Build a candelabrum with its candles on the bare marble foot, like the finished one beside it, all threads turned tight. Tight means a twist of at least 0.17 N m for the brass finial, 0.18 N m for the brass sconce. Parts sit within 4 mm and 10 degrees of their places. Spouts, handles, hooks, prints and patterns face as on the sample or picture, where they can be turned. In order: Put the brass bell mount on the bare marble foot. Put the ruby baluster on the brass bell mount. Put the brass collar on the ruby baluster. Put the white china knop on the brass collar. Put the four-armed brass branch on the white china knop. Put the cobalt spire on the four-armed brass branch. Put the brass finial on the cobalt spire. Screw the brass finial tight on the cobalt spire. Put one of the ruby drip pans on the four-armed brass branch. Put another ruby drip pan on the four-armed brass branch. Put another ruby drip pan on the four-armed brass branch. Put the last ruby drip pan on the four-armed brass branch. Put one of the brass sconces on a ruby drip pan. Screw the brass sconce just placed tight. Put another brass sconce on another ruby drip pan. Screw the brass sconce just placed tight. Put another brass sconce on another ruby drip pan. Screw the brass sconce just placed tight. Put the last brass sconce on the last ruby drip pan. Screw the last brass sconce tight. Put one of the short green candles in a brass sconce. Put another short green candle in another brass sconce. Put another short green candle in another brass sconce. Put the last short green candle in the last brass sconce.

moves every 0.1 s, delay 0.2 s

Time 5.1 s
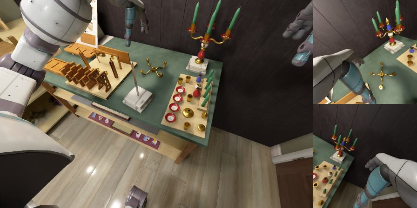C554 R588537321500600500548500588119t521486652i530630654m506630655e654518220 L481562387500600500452500412119t522514652i530370654m506370654e378571331 E529555

hold
R500497500e500509506 L500497500
R500489500e498518514 L500489500e502493500
R500480499e496521520 L500479500e504486500
R500474499e493516521 L500473500e504481501
R500472500500500499500e491511522 L500471500501500500500e504478501
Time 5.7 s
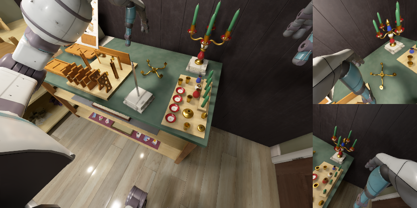C554 R588536322500600500548500588119t521486652i530630654m506630655e654523223 L481562388500600500452500412119t522514652i530370654m506370654e378572332 E529555

R499475500e490510521 L500475499e504480500
R500481501e490510517 L500482500500500500500e502482498
R500492501499500500500e490514514 L500492501499500500500e500488496
R501500501e492515511
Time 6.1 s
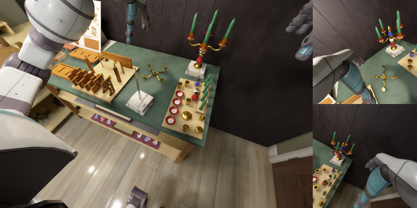C554 R589535323500600500548500588119t521486652i530630654m506630655e652538234 L482560390500600501452501412119t522514652i530370654m506370654e381574334 E529555

hold
R500501501
hold
hold
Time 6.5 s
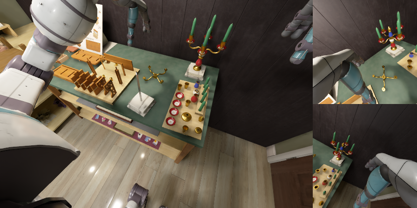C554 R590538325500600499548501588119t521486652i530630654m506630655e649547238 L483563391500600500452500412119t522514652i530370654m506370654e382575334 E529555

L500500500 B499500501
B493500509
B483499522
B471498538
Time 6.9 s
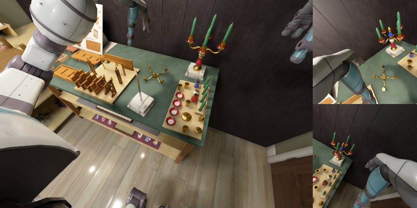C554 R590538325500600499547500588119t521486652i530630654m506630655e649547238 L483563391500600500452500412119t522514652i530370654m506370654e382574334 E529555

B460497552
B451496564
B445494572
B442493577
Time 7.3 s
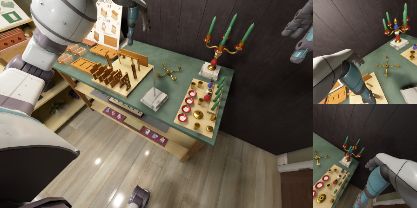C555 R590538325500600499547501588119t521486652i530630654m506630655e651547236 L483563391500600500452500412119t522514652i530370654m506370654e386574338 E529555

B441493578
B443494575
B447495570
B454496561
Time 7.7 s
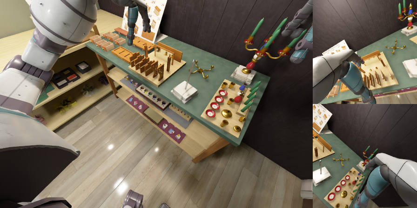C554 R590538325500600499547501588119t521486652i530630654m506630655e652547237 L483563391501600500452500412119t522514652i530370654m506370654e387575339 E529555

B462497550
B473498535
B485499519
hold
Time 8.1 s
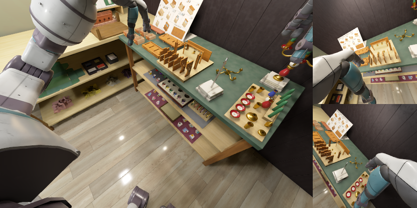C554 R590537325501600500548500588119t521486652i530630654m506630655e651547239 L483563391501600500452501412119t522514652i530370654m506370654e385575337 E529555

L503502503
hold
R500500500
hold
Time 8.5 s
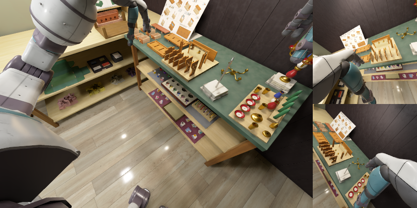C554 R590538325500600499548500588119t521486652i530630654m506630655e649546238 L483563391501600500452500412119t522514652i530370654m506370654e381575333 E529555

hold
hold
hold
hold
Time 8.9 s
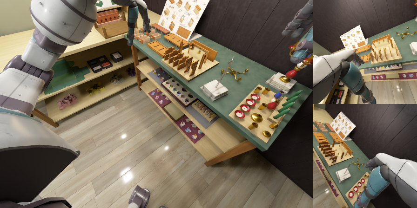C554 R590537325500600500547500588119t521486652i530630654m506630655e650547239 L483563391501600500452500412119t522514652i530370654m506370654e382575334 E529555

hold
E498499
E483495
E454487
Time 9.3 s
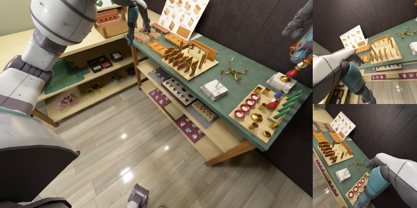C554 R590538325500600499547500588119t521486652i530630654m506630655e649547239 L483563391500600500452500412119t522514652i530370654m506370654e382574334 E529555

E418477
E386468
E365461
E360460
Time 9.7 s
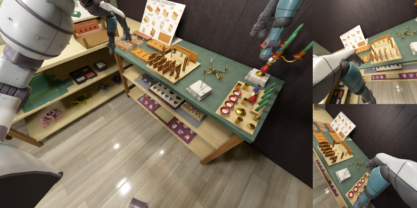C551 R570539339500600500530500595119t521486652i530630654m506630655e645548266 L452564383500600500469500405119t522514652i530370654m506370654e364576308 E517551

E370463
E396470
E433481
hold
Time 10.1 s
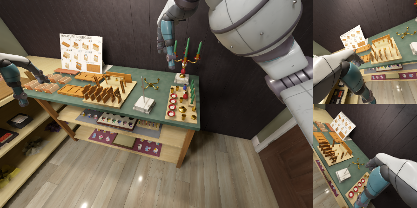C542 R502542357501600500475500597119t521486652i530630654m506630655e604551334 L379567332500600500524500403119t522514652i530370654m506370654e343579222 E486542

hold
hold
hold
hold
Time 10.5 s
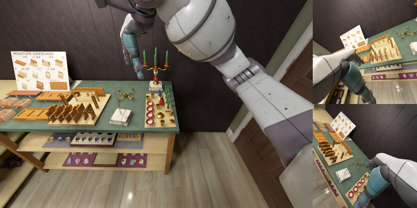C539 R480543355501600500459500591119t521486652i530630654m506630655e585552350 L363568310500600500540500408119t522514652i530370654m506370654e346580195 E476540

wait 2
Ri499500500m500494500
Ri496500500m500465495
Ri494500499m501435470
Ri493500499m502437449
Rm503463447
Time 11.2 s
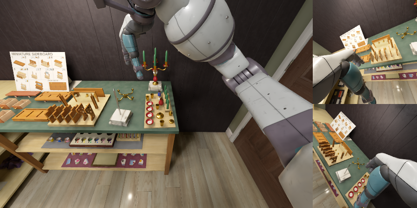C539 R480543355501600500459500591117t521486652i529629654m506619654e585552350 L363568309500600500540500409119t522514652i530370654m506370654e347580195 E476540

Rm502488468
Rm501497487
hold
hold
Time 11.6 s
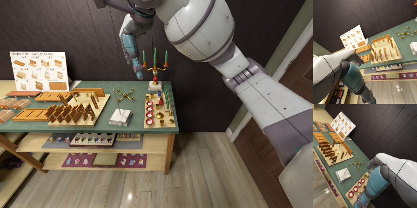C539 R480543355501600500459500591086t521486652i522630653m508555595e585552350 L363568309500600500540500409119t522514652i530370654m506370654e347580195 E476540

R500502501i500497501m500500499 L501501501500501500500
R502510504500499501500t500504501i500489502e514499496 L506504505501505500500t500497501i500503501m500504500
R505519508499499502500t500507502i500486502e528499493 L512508510503509499500t500493501i500507501m500507500
R507525511499498503500t500510501i500486501e535499490 L519512516504513499500t500490501i500510501m500510500
R508526512498498503500t500511500i500489500e535500489 L522515519504516499500t500489500i500510500m500511500
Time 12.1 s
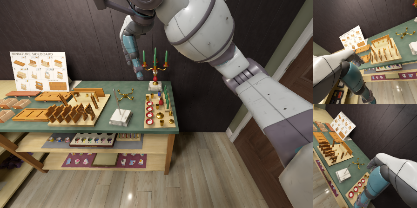C539 R480545355500600500458500591083t521487652i522625654m509555593e586552350 L363569310500600501538501408119t522513652i530371654m506371654e347581195 E476540

R507525513499498504500t500511500i500489500e530504488 L523516521505518499500t500490500i500510500m500511500
R506526512499498504500t500510500i500489495e526511488 L523519521506519499500t500490500i500510500m500511500
R506527511499498503500t500510500i501489489 L524521521506519499500t500489500i500510500m500511500
R506526511499498503500t500509499i502490485 L524521521505518499500t500489500i500511500m500511500
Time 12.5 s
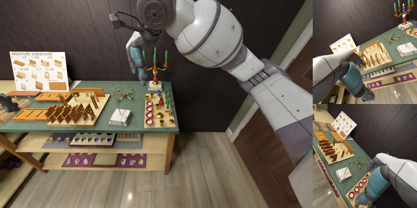C539 R482553359497600498456500590063t522499653i522610655m509555593e599552346 L370573316502600505521505402099t522502653i530383655m506382654e349586197 E476540

R506526512499498503500t500510493i502492485 L524522521505518498500t500489500i500511500m500511500
R507526512499498504500t501511486i502492491 L524523522505519498500t500492500i500504500m500502500
R506526512498498504500t502511481i502491496e517520488 L524526521506519498500t500501500m500501500
R506526512t502509486i501494499e515520489 L524528521506518499500t499500500i500501500m500502500
